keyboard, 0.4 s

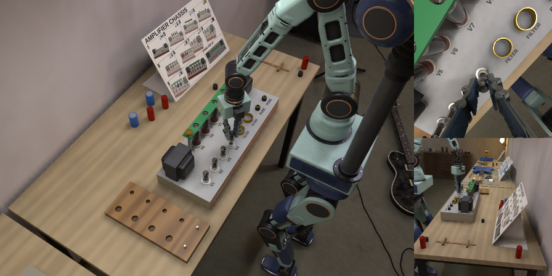R 84 1081 867, 0 100 0, 92 0 38, 19. Base. Camera 2040, 0 79 62, 100 0 0

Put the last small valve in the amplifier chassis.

> f6 x8
